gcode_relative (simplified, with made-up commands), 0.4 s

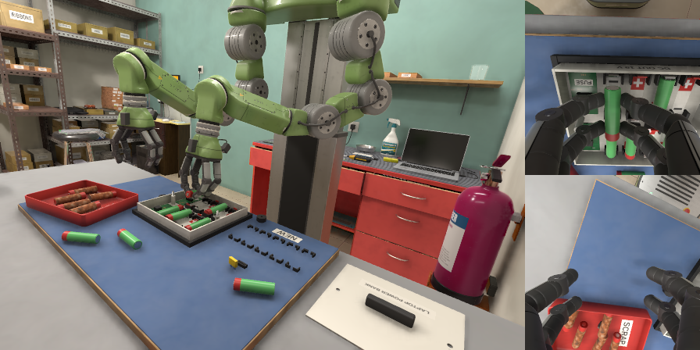R 476 -240 106, 0 0 -100, -41 91 0, 77, tips 18 -46 146, 18 46 147, -18 46 147, -18 -46 147. L 438 -23 59, 18 0 -98, 1 100 0, 13, tips 19 14 146, 18 -15 146, -18 -14 145, -18 15 145. Base. Camera 878 488 314, -78 -55 -28, -59 80 9

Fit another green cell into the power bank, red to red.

T2 G91 G1 X-0.9 Y0.4 Z-11.2 A0.3 B-0.4 C0.2 S0.5
